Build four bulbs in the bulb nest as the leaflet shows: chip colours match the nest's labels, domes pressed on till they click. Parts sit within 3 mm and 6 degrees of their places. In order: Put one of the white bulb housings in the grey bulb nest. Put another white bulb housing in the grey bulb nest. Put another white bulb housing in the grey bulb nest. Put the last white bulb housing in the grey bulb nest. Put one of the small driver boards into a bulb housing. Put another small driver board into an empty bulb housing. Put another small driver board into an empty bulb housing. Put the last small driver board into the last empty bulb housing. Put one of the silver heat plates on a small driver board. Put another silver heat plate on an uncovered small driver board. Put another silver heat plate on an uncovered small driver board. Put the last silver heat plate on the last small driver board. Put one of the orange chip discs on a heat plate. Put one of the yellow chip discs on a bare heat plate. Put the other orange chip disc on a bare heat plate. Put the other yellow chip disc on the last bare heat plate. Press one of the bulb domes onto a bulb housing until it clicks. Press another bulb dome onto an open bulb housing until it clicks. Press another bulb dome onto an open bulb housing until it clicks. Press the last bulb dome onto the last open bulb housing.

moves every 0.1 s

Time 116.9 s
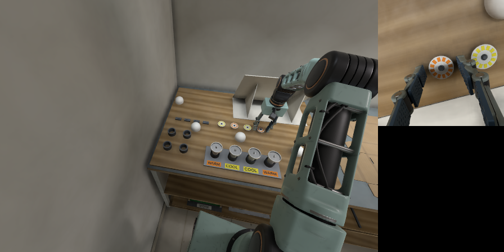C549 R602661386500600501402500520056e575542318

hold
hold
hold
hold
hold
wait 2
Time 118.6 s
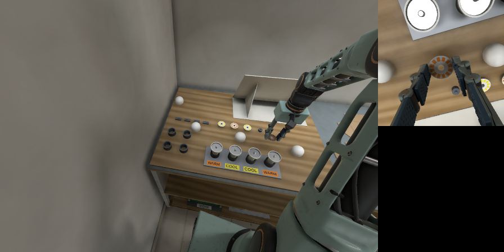C549 R599641357500600502402500520041e569516294

R496493458
R497498466
R498502476
R499504485
R499503493
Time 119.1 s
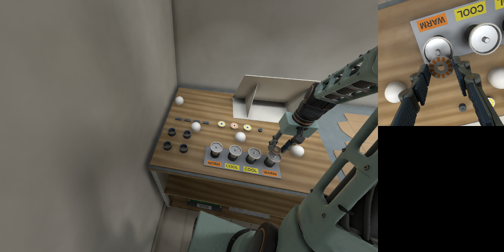C549 R597640340500600501402500520041e566509284

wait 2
R500500500
R500500499
R499502493
R498504488
R498504489
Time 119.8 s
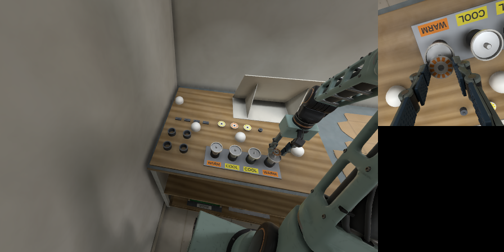C549 R597641338500600501402500520041e566509283

R498504492
R499504496
R500504498
R500504500
R500504500
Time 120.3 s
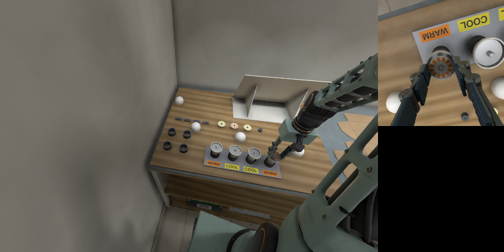C549 R596643335500600500402500520041e566509283

hold
hold
hold
R500500501500500500510
R500500501500500500508
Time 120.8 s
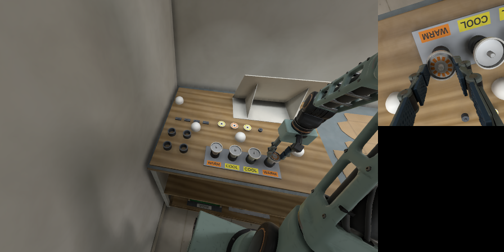C549 R596644335500600501402500520047e567509283

R500500500
hold
R500497500
R500492500
R499489507500500500507
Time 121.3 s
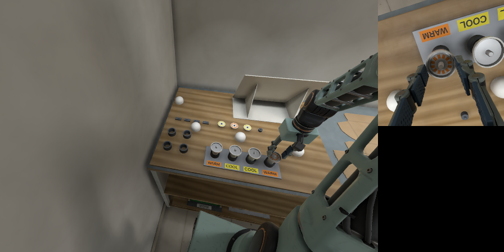C549 R596641336500600501402500520049e566508283

R496489518
R493495530
R491501540
R490506545
R489509547
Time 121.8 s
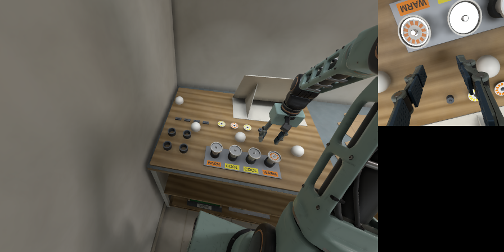C549 R592641355500600500402500520056e566513292

R489512547
R490513546
R490515546
R490517544
R491518539
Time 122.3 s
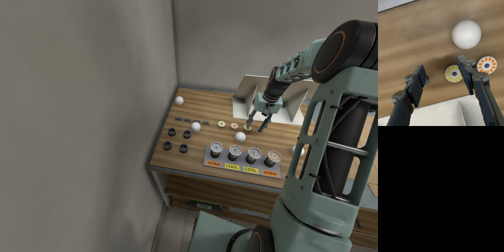C549 R586649380500600499402500520056e566527310

R493517532
R496514522
R498511514
R498508507
hold
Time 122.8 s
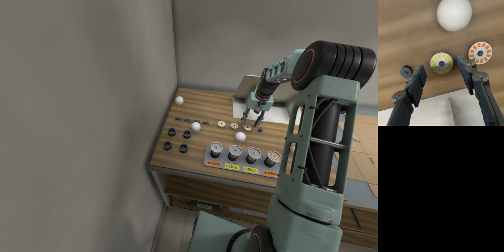C549 R584656389500600500402500520056e566537318

hold
R501499500
hold
hold
R500505501
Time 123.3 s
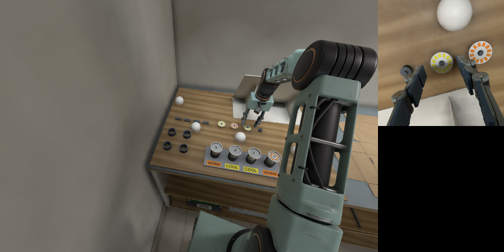C549 R585655389500600501402500520056e566537318

R500509501
R500511500
R500510499
R500508500
R500504501
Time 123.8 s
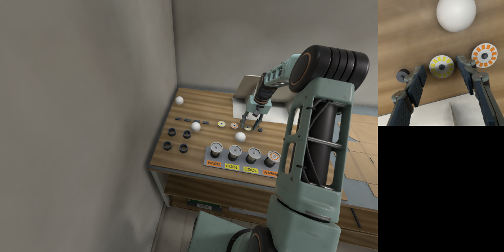C549 R584661389500600500402500520056e566540320

hold
hold
R500500500500500500480
hold
hold
hold
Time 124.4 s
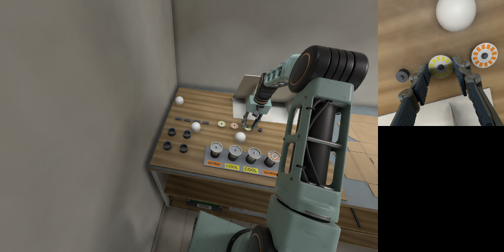C549 R584661390500600500402500520041e566540320

hold
hold
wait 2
R500495499
R500488498
R498480492
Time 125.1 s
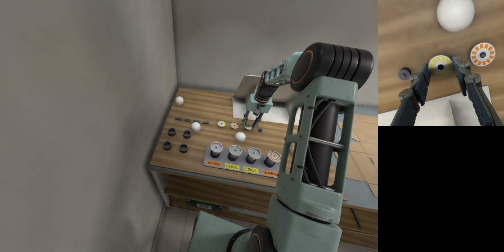C549 R584658389500600501402500520041e566538319

R496476483
R495474470
R493474461
R492475455
R491479453
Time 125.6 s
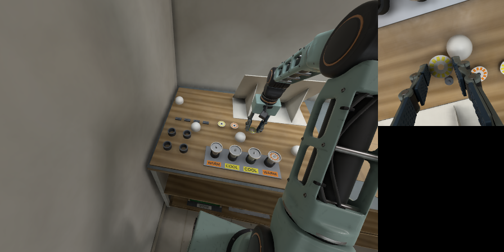C549 R581643370500600502402500520041e563521304

R492484451
R492488452
R493493458
R494498466
R496502476
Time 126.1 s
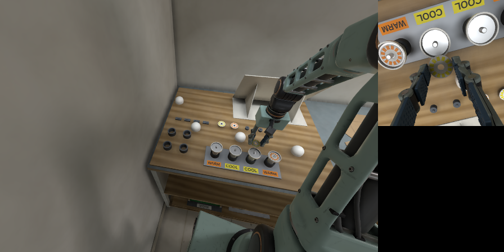C549 R577639347500600501402500520041e558508287

R498503486
R499503493
R500501498499500500500
R500500500
hold
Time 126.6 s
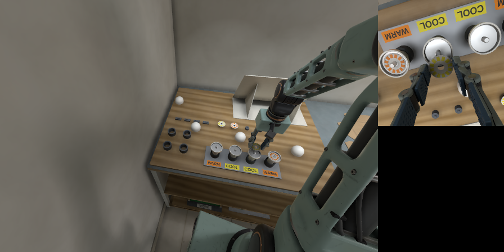C549 R576640345500600500402500520041e558508286

R499501499
R499502494
R498503489
R498504489
R498504492
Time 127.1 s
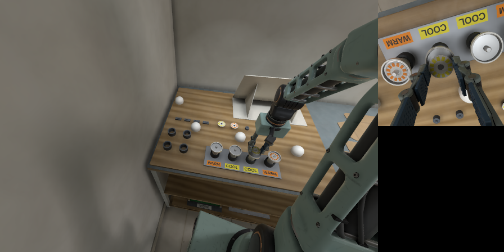C549 R575642341500600500402500520041e557507284

R499504497
R500504499
R500504500
R500504500
hold
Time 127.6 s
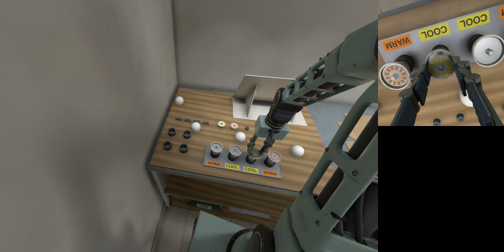C549 R575644340500600500402500520041e558507285

hold
hold
R500500500500500500510
R500500500500500500508
hold
hold
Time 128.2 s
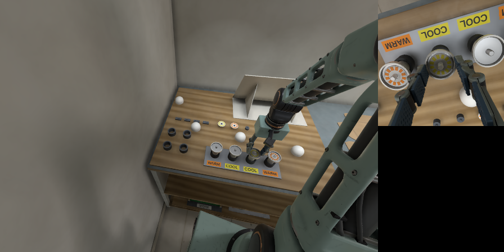C549 R575644340500600500402500520049e558508285

R500497500
R500492500
R499489507500500500507
R497490517
R495495529
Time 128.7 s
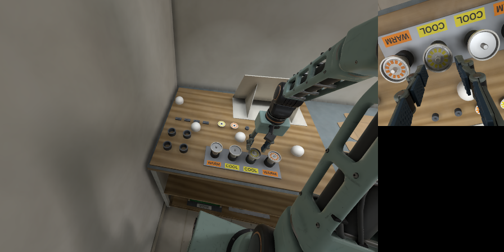C549 R575640343500600500402500520050e557507285

R494501540
R493506545
R492509546
R492511546
R493513546
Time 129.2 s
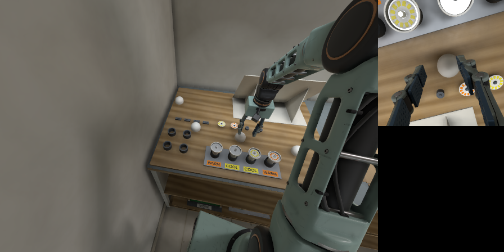C549 R571643368500600499402500520056e558517301

R493515545
R493517544
R494518538
R495518530
R497515521
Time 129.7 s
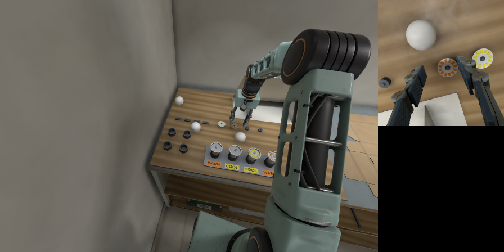C549 R568651388500600499402500520056e557533317

R498511514
R499507507
R499503502
hold
hold
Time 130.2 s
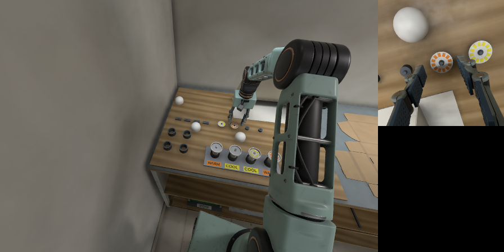C549 R567655393500600500402500520056e557537320

hold
R500504500
R499509499
R499511499
R499510499
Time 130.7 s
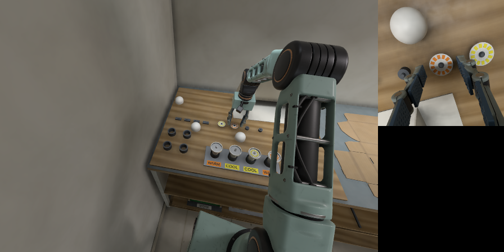C549 R566658393500600500402500520056e557539321

R500507500
R500504500
R500502500
hold
hold
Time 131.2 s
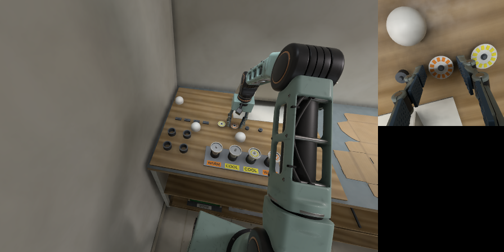C549 R566661393500600500402500520056e557540322

R500500500500500500480
hold
hold
hold
hold
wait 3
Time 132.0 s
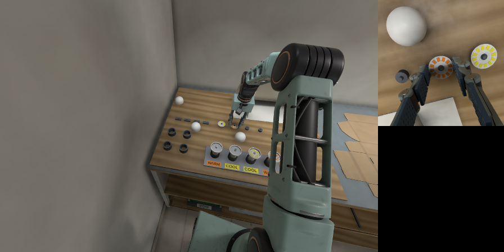C549 R566661393500600500402500520041e557540322

R500495500
R499488499
R495482494
R490479488
R483476479
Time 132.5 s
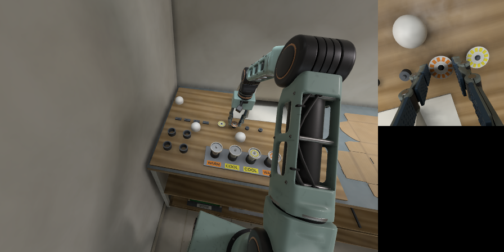C549 R565655391500600500402500520041e556534318

R478477472
R474478467
R473481466
R473484465
R472486464
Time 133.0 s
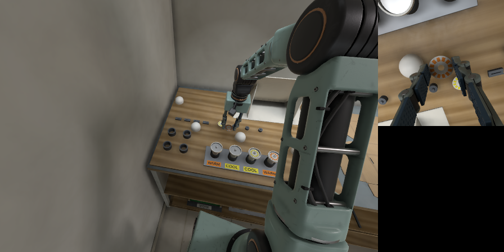C549 R550642373500600501402500520041e548518304

R472489464
R472492465
R476497470
R481500476
R487502483
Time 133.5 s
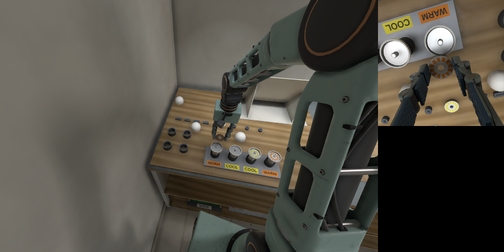C549 R536639356500600501402500520041e542509291

R492503490
R496503496
hold
hold
hold
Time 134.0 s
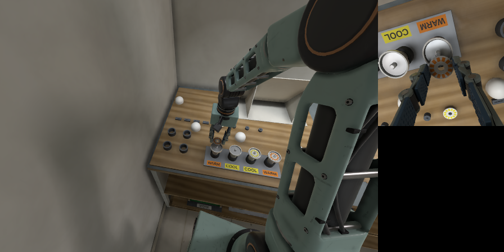C549 R534640353500600500402500520041e542509290

R499501493
R497503487
R497504487
R499505492
R500505496
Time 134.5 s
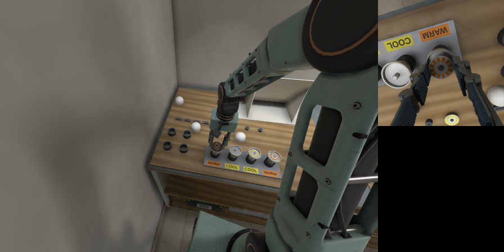C549 R533642348500600500402500520041e541508288

R500504499
R500503500
R500503500
R500503500
hold
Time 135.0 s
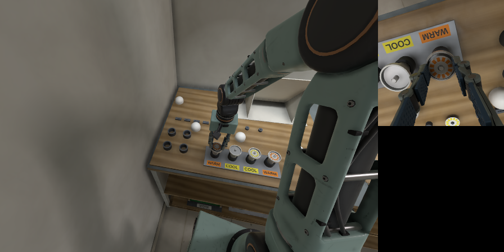C549 R533644348500600500402500520041e541508290

hold
hold
R500499500500500500510
R500499500500500500508
hold
hold
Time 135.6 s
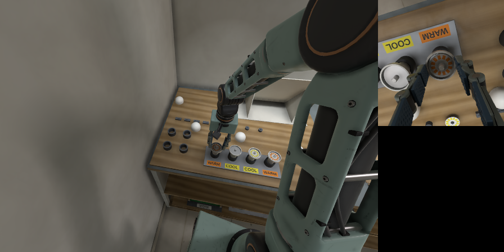C549 R533644348500600500402500520049e541508290

R500497500
R500492501
R502490508500500500507
R506492521
R511500533
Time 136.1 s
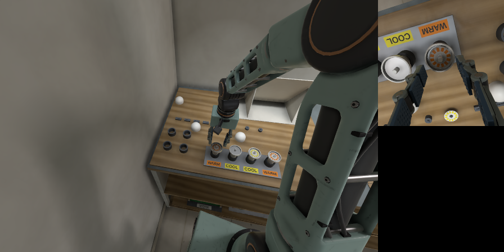C549 R534640352500600500402500520056e542508290

R514508543
R515514549
R515517550
R516518550
R516519549
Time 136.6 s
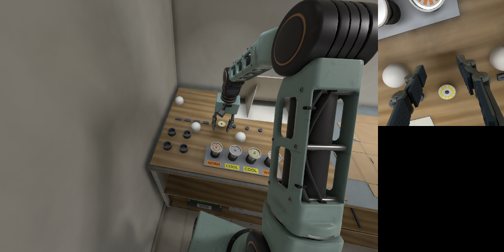C549 R542646375500600499402500520056e545523310

R514518544
R512516537
R509512527
R506508518
R503505510
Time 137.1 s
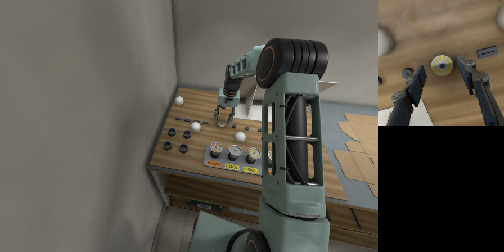C549 R549655395500600499402500520056e548538322

hold
hold
hold
R500500500
R500501500
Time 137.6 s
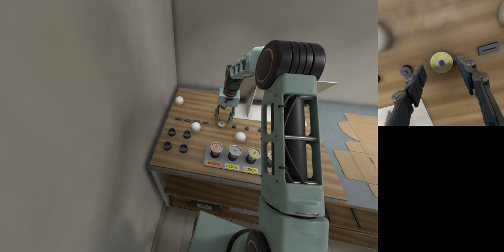C549 R549655396500600500402500520056e548538322

R499505500
R499509500
R500511500
R500509500
R500507500
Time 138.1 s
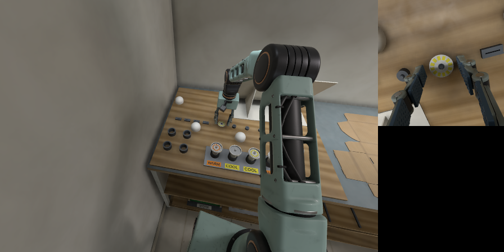C549 R549659396500600500402500520056e548540324

R500504500
R500502500
hold
R500500500500500500480
R500500500
hold
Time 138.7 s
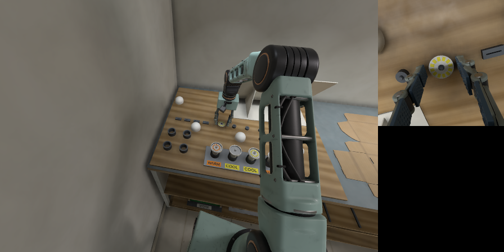C549 R549661397500600500402500520049e548541324

hold
hold
hold
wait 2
R500494500
R500487498
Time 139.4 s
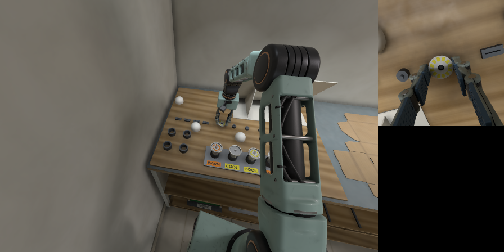C549 R549659396500600500402500520041e548540324

R501480490
R503476480
R505473468
R507474458
R508476452
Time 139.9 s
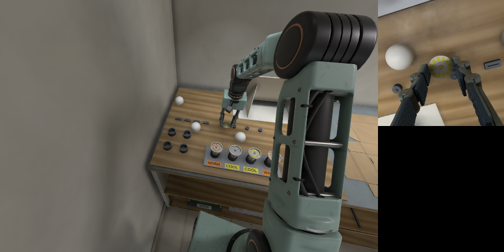C549 R551646380500600501402500520041e549525311

R508480449
R507484448
R507488450
R507494457
R506498464
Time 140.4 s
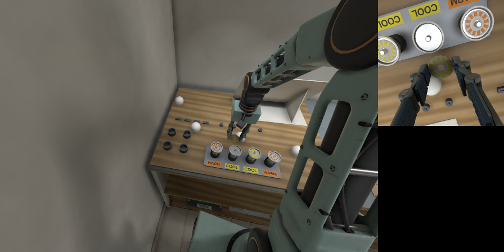C549 R555639354500600501402500520041e549509291

R504502475
R503503484
R501503493
R500501498
hold
hold
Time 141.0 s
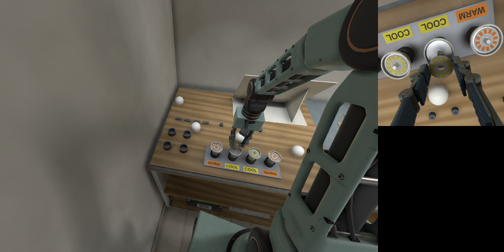C549 R556640348500600500402500520041e549507287

R499502494
R497503489
R496504489
R497505493
R499505497
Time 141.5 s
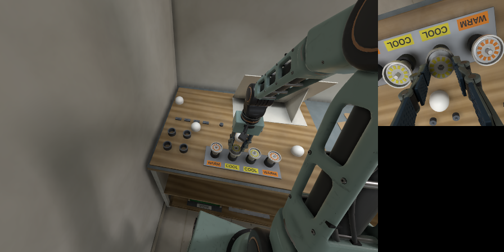C549 R554642344500600500402500520041e549506286

R500504499
R500504499
R500503500
R500502500
hold
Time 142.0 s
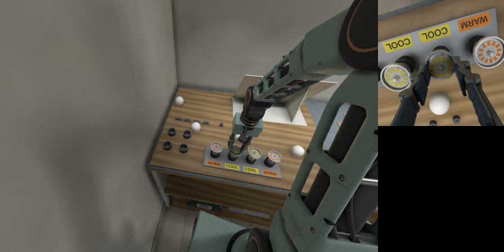C549 R554644344500600500402500520041e549507287

hold
hold
R500500500500500500510
R500500500500500500508
hold
hold
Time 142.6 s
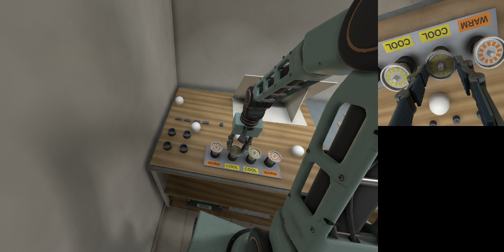C549 R554644344500600500402500520049e549507287

R500497500
R500491501
R495487506500500500523
R486488515
R476492526
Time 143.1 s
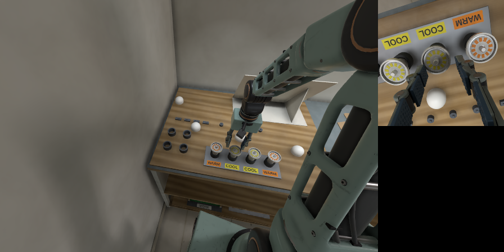C549 R552639347500600500402500520056e548506286

R468497535
R464501539
R463504540
R463506540
R464509540
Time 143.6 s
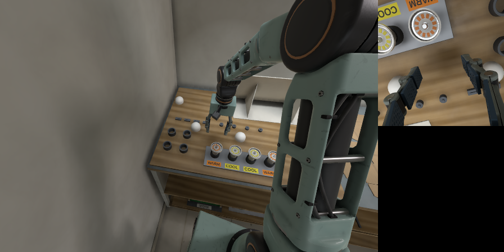C549 R533640368500600499402500520072e541515300

R464511540
R465513540
R469514535
R474515528
R482513519
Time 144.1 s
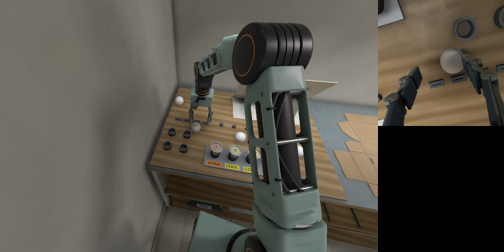C549 R515647387501600499402501520072e532530316

R489511512
R494507507
R498503503
hold
hold
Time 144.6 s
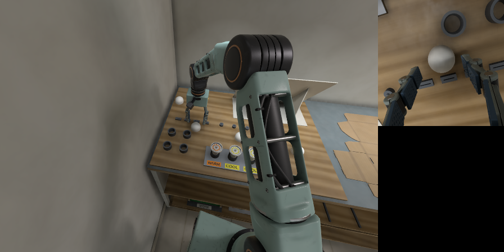C549 R512650391500600500402500520072e530534319

hold
R500507500
R500515500
R500520499
R499519500
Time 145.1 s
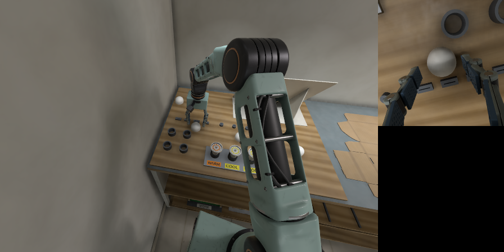C549 R512655391500600500402500520072e530536320

R500515500
R500511500
R500508499
R500505500
hold
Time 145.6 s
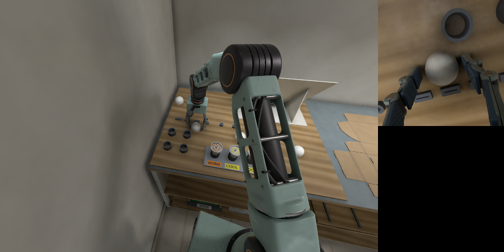C549 R512661391500600500402500520072e530539322

hold
R500499500500500500471
hold
R500500500
hold
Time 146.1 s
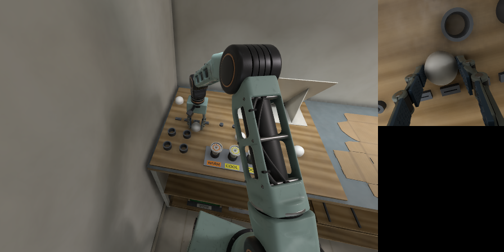C549 R512661391500600500402500520054e530539322

hold
hold
hold
hold
R500494499
R501487498
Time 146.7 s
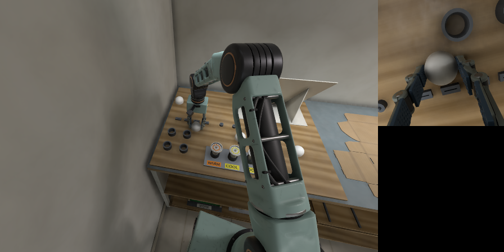C549 R512660391500600500402500520053e530539322

R504480492
R509477483
R515472473
R519470465
R521472461
